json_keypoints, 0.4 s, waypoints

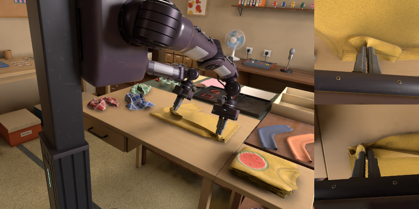R 537 -154 820, -31 -8 -95, -25 97 0, 5. L 524 138 828, -50 0 -87, 0 -100 0, 3. Base. Camera -285 -678 1332, 59 71 -39, 78 -62 6
{"right": {"points": [574.5, -144.4, 933.2, 539.8, -166.0, 819.7, 533.7, -142.0, 819.7]}, "left": {"points": [584.2, 137.7, 932.3, 524.4, 126.4, 828.2, 524.5, 149.6, 828.2]}, "base": [0.0, 0.0, 0.000]}

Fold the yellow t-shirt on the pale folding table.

{"right": {"points": [574.8, -144.4, 933.1, 544.1, -183.8, 819.7, 528.7, -124.0, 819.9]}, "left": {"points": [583.9, 137.5, 932.0, 524.2, 106.8, 827.8, 524.4, 169.0, 827.9]}, "base": [-0.1, -0.2, 0.000]}
